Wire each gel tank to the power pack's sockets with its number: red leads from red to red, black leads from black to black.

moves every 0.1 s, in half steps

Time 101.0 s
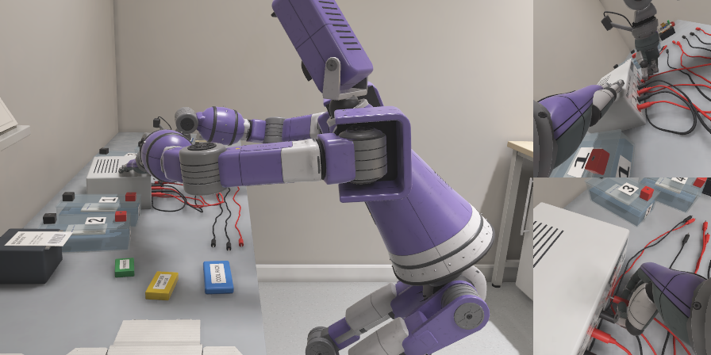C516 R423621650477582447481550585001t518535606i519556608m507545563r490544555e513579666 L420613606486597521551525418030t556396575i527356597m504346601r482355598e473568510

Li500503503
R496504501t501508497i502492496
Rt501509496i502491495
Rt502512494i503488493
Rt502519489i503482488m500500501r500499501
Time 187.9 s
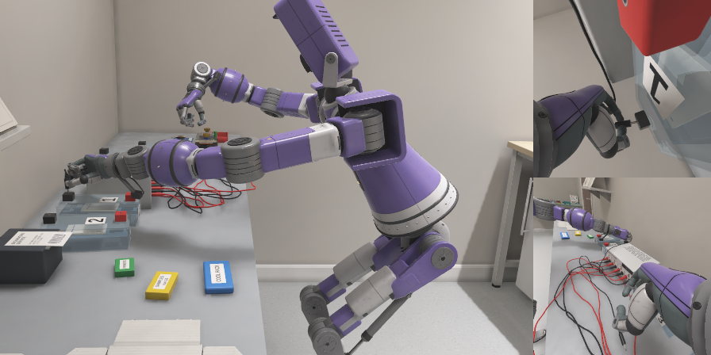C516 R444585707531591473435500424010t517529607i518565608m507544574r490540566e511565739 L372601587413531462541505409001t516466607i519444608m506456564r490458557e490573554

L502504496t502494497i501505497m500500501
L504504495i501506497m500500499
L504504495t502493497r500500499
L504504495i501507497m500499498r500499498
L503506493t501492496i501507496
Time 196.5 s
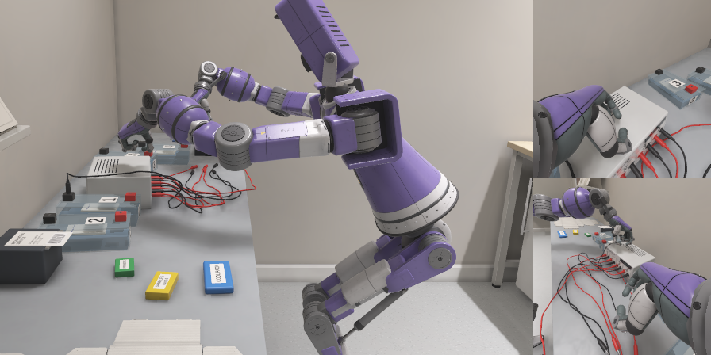C516 R450585719530591472431500428010t517529607i518565608m507544574r490540566e517565744 L409593649508591540598500479010t517471606i517435607m507456574r490460566e485570575

B488471441
B487468435
B486468432
B487470436
B489474445
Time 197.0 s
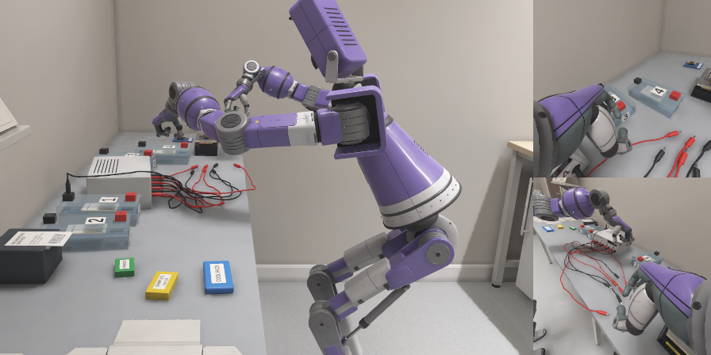C516 R478585760523591466417500445010t517529607i518565608m507544574r490540566e552565772 L424593701517592537591500459010t517471606i517435607m507456574r490460566e482570615

B492481459
B495488474
hold
hold
hold
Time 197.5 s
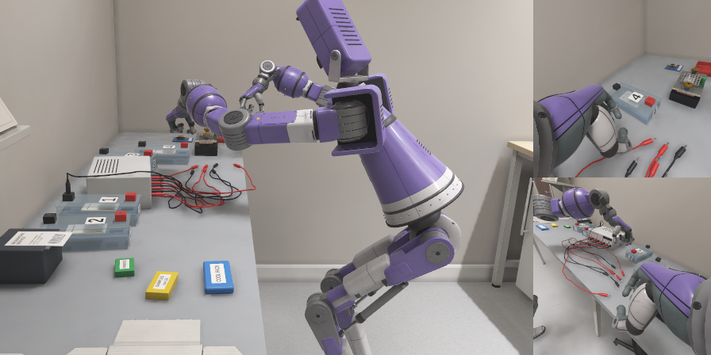C516 R491585774520591464413500451010t517529607i518565608m507544574r490540566e566565780 L432593719519592535588500452010t517471606i517435607m507456574r490460566e483570629

hold
hold
hold
hold
L500524500
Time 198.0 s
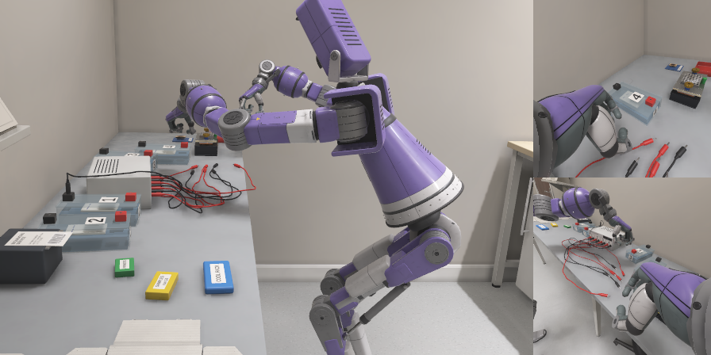C516 R491585774520591464413500451010t517529607i518565608m507544574r490540566e565565779 L432593719519592535588500452010t517471606i517435607m507456574r490460566e483570629

L500550500
L499574498
L499580498
L503578505
L506566513
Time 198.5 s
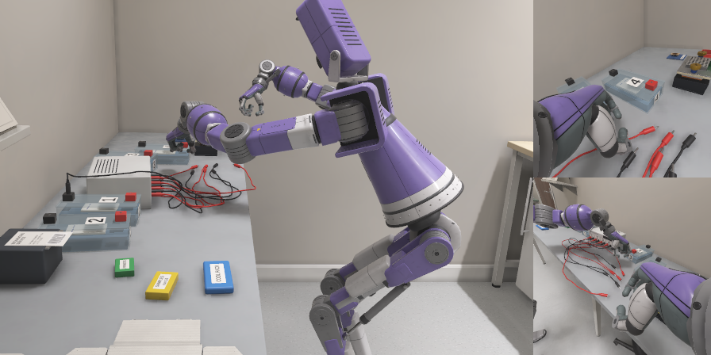C516 R491585774520591464413500451010t517529607i518565608m507544574r490540566e565565779 L432612719520592535588500452010t517471606i517435607m507456574r490460566e485579628

L508548519
L507534517
L505516511
hold
hold
hold
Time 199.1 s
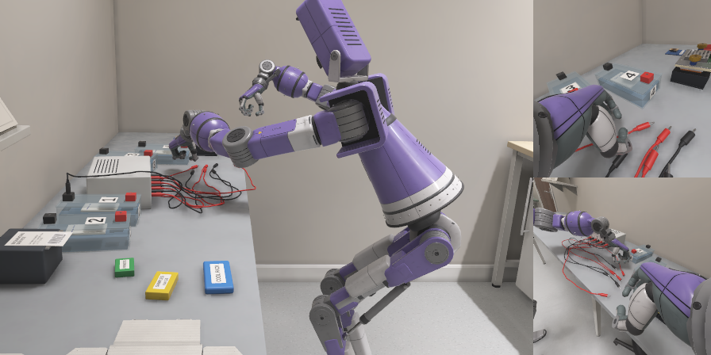C516 R491585774520591464413500451010t517529607i518565608m507544574r490540566e565565779 L434618722519592535588500452010t517471606i517435607m507456574r490460566e487583631

L509512520502498499500
L520524540
L522538548
L517542537
L510542522e511508519
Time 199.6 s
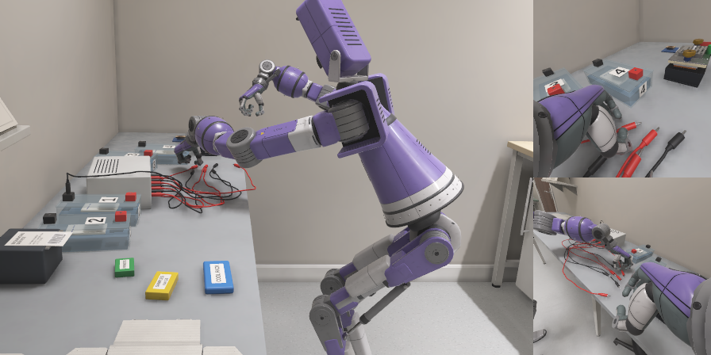C516 R491585774520591464413500451010t517529607i518565608m507544574r490540566e565565779 L437625730520591536588500452010t517471606i517435607m507456574r490460566e490585638

L504532509
L501516502
hold
L500504500
hold
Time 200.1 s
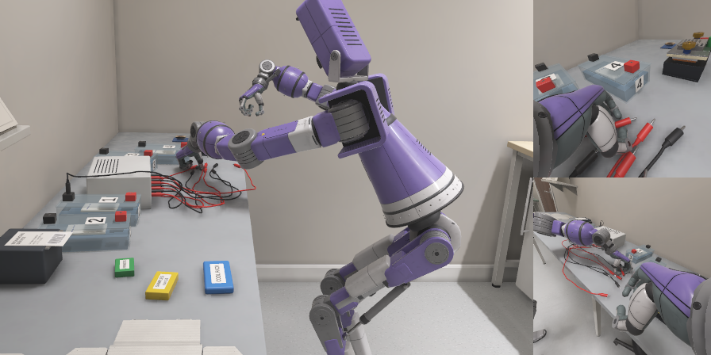C516 R491585774520591464413500451010t517529607i518565608m507544574r490540566e565565779 L438629732520591536588500452010t517470606i517435607m507456574r490460566e490586639

hold
Lt500498500i500502500m500500499r500500499
L500502500t500494498i501506498m500500497r500500497
Lt501489496i502511496
Lt501487494i502512494m500500497r500500497
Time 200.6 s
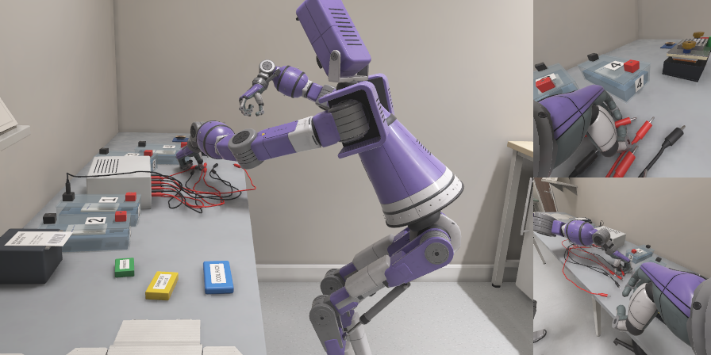C516 R491585774520591464413500451010t517529607i518565608m507544574r490540566e565565779 L438629732520591536588500452002t518466604i518440606m507456572r490460564e490586639

Lt501489496i502509496m500500497r500500497
Lt501494498i501505498m500500497
Lt500497500i500502500m500500497r500500497
L500498500t500497499i500504499m500500497r500499497
L507486500t500496499m500500497
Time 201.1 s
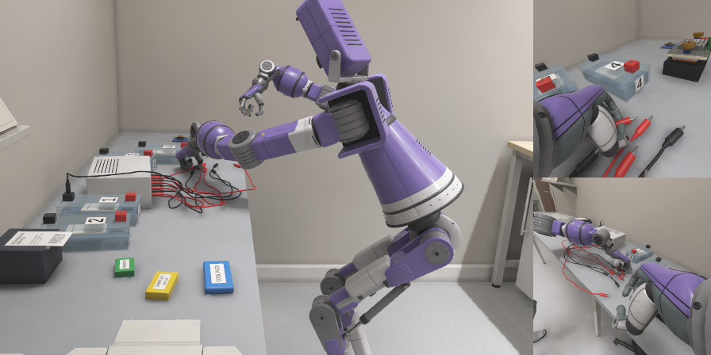C516 R491585774520591464413500451010t517529607i518565608m507544574r490540566e565565779 L438629732520591536588500452000t518463605i518441606m507456567r490459560e490586639

L517470500i501505499m500500497r500499497
L538458499498500501500m500500497
L561454497t500495498i501505498m500499498r500499498
L583460495498500501500t500494497i501506497m500499498
L598468492497502502500t500493497i501507497r500498499e495510467
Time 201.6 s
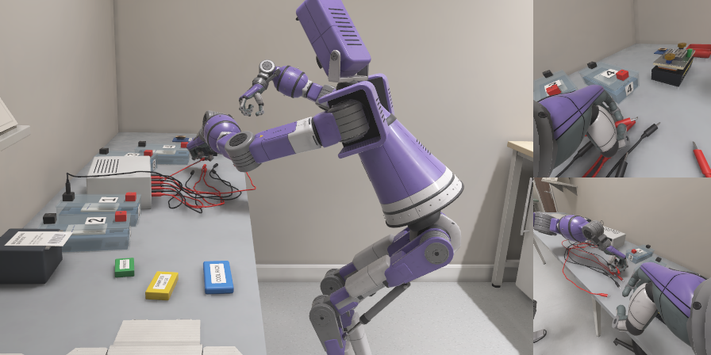C516 R491585774520591464413500451010t517529607i518565608m507544574r490540566e565565779 L448620731519592535588500453000t518463605i519442607m507456563r490458556e488587632

L608476492494502502500t501491496i502509496e498510472
L614480491494502502500t501490495i502510495e500512483
L612486487494502502500t502489494i502511494e502512489
L611488483495502503500t502487493i502512493e504512495
L610490474492502503500e505510497
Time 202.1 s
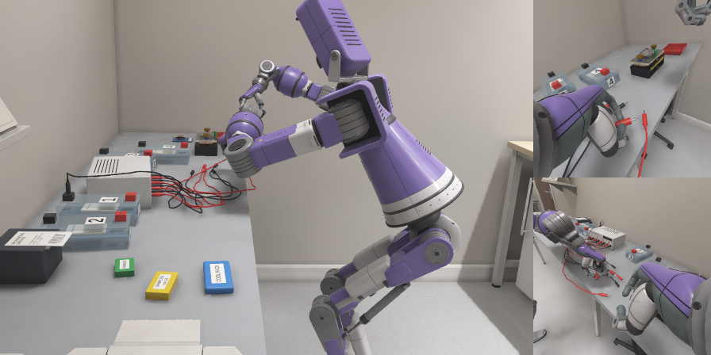C516 R491585774520591464413500451010t517529607i518565608m507544574r490540566e565565779 L479614727515594531588502452000t518463606i521442608m507455563r490456556e489590627

L601492461491502504500i499513492e504508495
L576494437489502505500t503486492e498504475
L544496412487502506500e491500451
L509498400488502508500e490494427
L486498394488502508500t506486491e490490410
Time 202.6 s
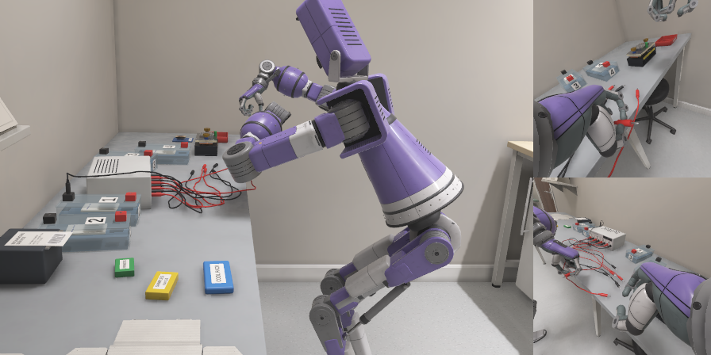C516 R491585774520591464413500451010t517529607i518565608m507544574r490540566e565565779 L495612709510597524587503451000t515462606i527445607m507455563r490456556e488591617

L471498392486504507500e493484404
L465498394486504507500e499480402
L461498396484502508500t507487492i495511493e503476401
L461498396485502510500t507488492i494510493e511472401
L461498396483504511500t506492496i495506496
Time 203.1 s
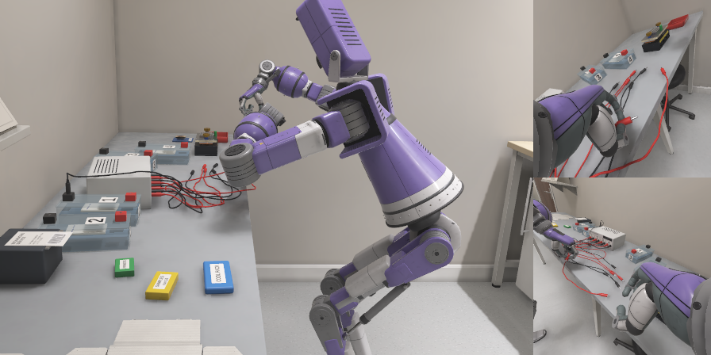C516 R491585774520591464413500451010t517529607i518565608m507544574r490540566e565565779 L485612681502599512586504448000t518463606i519443608m507455563r490456556e488586591

L462496398483504511500t502494496i500504497
L462496398482502512500t501494497i500505497
L463498399480502513500
L462498398480504513500e544462415
L462498398478504515500e549458416
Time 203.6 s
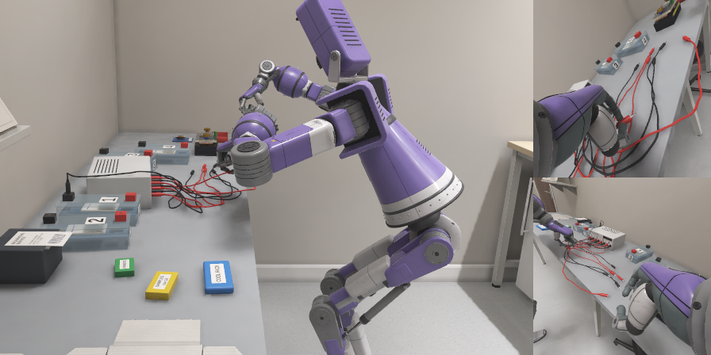C516 R491585774520591464413500451010t517529607i518565608m507544574r490540566e565565779 L475611653490599496583506445000t520463606i519442608m507455563r490456556e497578567

L462498398478504515500
L463496402477504516500
L463496402475504517500t501493496
L463498402476504518500t501494497
L464498404476502518500
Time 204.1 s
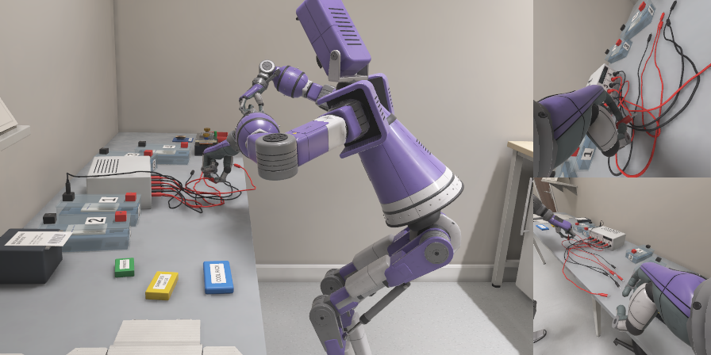C516 R491585774520591464413500451010t517529607i518565608m507544574r490540566e565565779 L464610626475594476580506440000t520463606i519442608m507455563r490456556e512569549

L468498413478502517500t501492496i501507496
L472498427480504513500t500494497i500505497
L479500444485502510500
L489500469492500506500
hold
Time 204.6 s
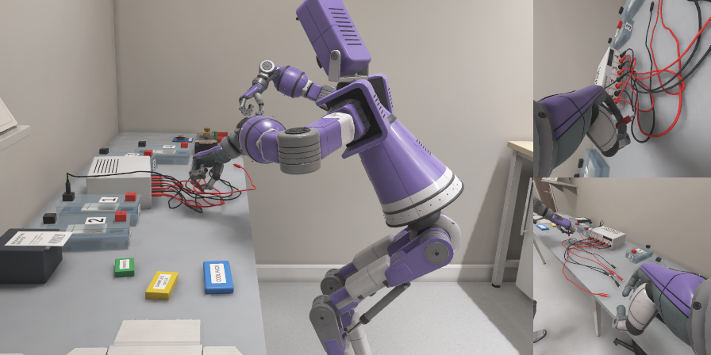C516 R491585774520591464413500451010t517529607i518565608m507544574r490540566e565565779 L457610609465586463578506438000t519463606i518442608m507455563r490456556e522564542

hold
hold
hold
hold
hold
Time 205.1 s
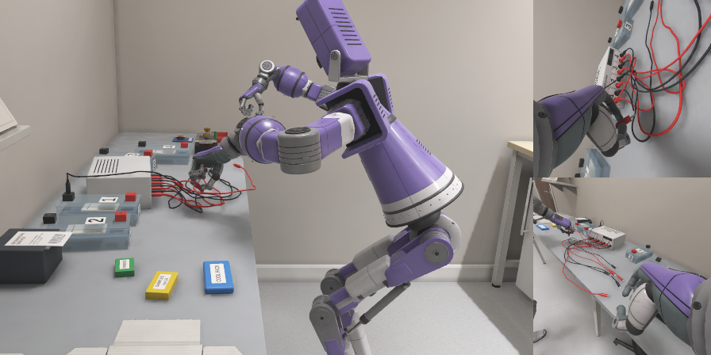C516 R491585774520591464413500451010t517529607i518565608m507544574r490540566e565565779 L457610609464586463578506438000t519463606i518442608m507455563r490456556e522564542

hold
hold
hold
hold
hold
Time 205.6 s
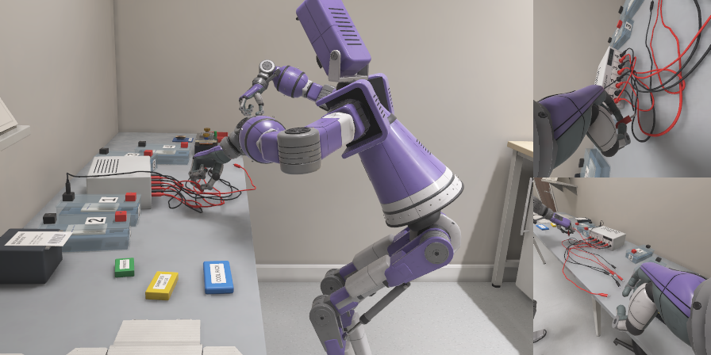C516 R491585774520591464413500451010t517529607i518565608m507544574r490540566e565565779 L457610609464586463578506438000t519463606i518442608m507455563r490456556e522564542

hold
hold
L489484495496502505500
L476466490490504509500
L458452480481504515500
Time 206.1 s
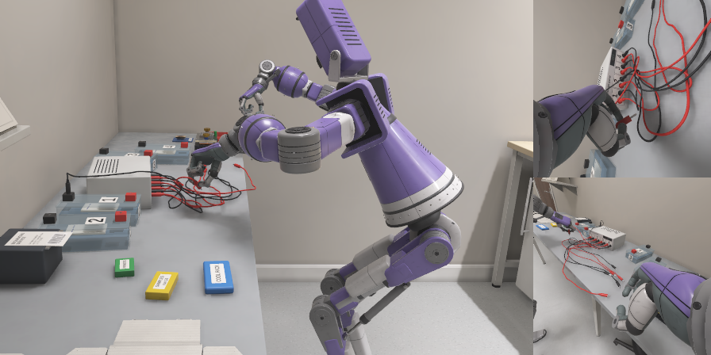C516 R491585774520591464413500451010t517529607i518565608m507544574r490540566e565565779 L455606608461583461577506437000t519463606i518442608m507455563r490456556e522564542

L443450476476504518500
L429454470473504521500
L423464468473504521500t500493496i501507496
L419476465473504521500t501491496i502508496
R499502496 L418484464471506522500t501490495i502510495e482506512
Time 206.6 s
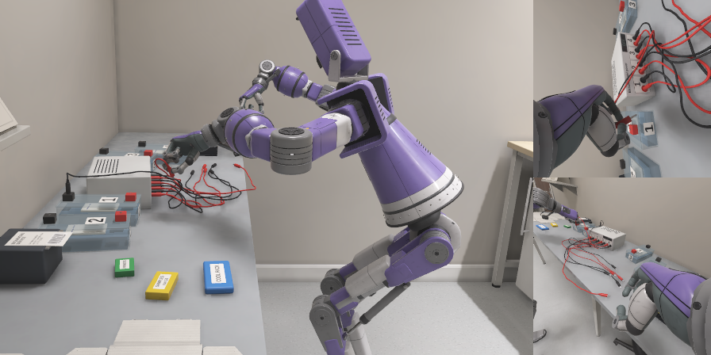C516 R491585774520591464413500451010t517529607i518565608m507544574r490540566e565565779 L438596600448567447574505433000t518463606i518442608m507455563r490456556e517565545

R497506466501496502500 L418492464471506522500t501489494i502511494e483506511
R494512434504492502500 L422494466476506521500t502488493i502512493e485506510
R491516412507490503500 L428502469478504517500t502487492i503513493
R490518406508488504500 L438506472481504515500
R491516415505490504500 L460518484490504509500t501487493
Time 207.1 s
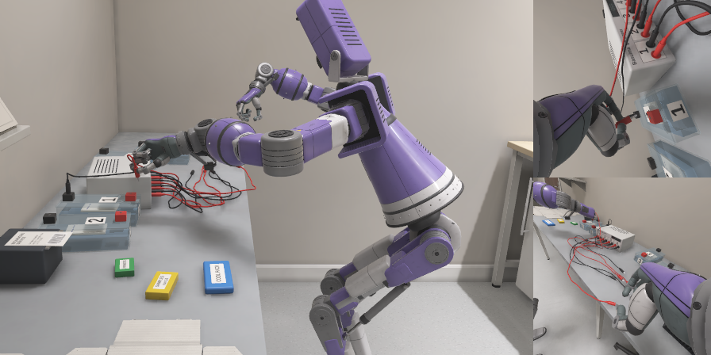C516 R489588757520593470416501445010t517529607i518565608m507544574r490540566e567567780 L416593591435542436570501429000t518463606i518442608m507455563r490456556e513567548

R494512434502492503500 L483526492
R497508463 L496520498t501488494i502511494
R498502487 L499508498t501492496i502508496
L500502500t501494497i501506497
hold
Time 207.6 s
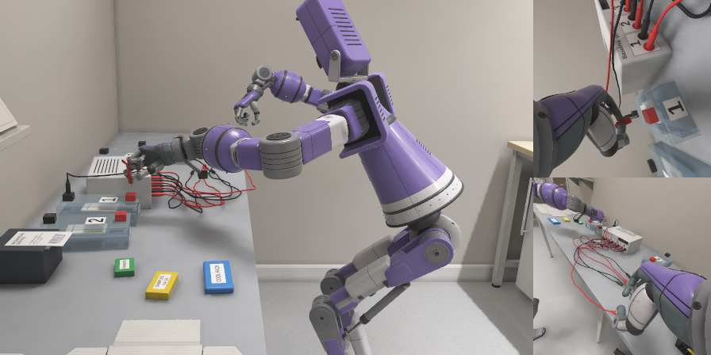C516 R488590748520594472418500442010t517529607i518565608m507544574r490540566e566569779 L413597590434540437570502428000t517463606i519442608m507455563r490456556e512569548

hold
hold
hold
hold
L501504497493498504500
L501508497487498509500
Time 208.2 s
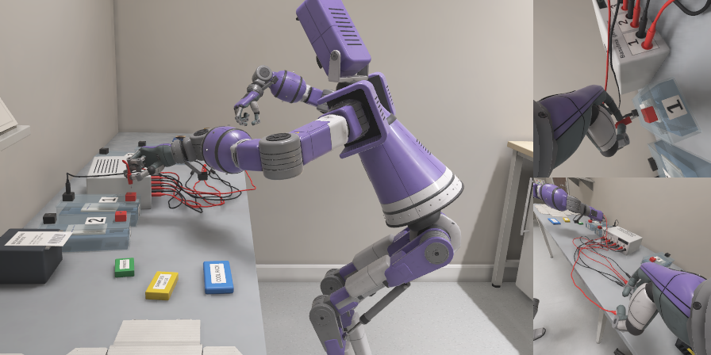C516 R488590748520594472418500442010t517529607i518565608m507544574r490540566e566569779 L413597589433536435570501429000t517463606i518442608m507455563r490456556e512569548

L501512497487500509500
L501510497490500509500
L501510497
L500510500
L500510500
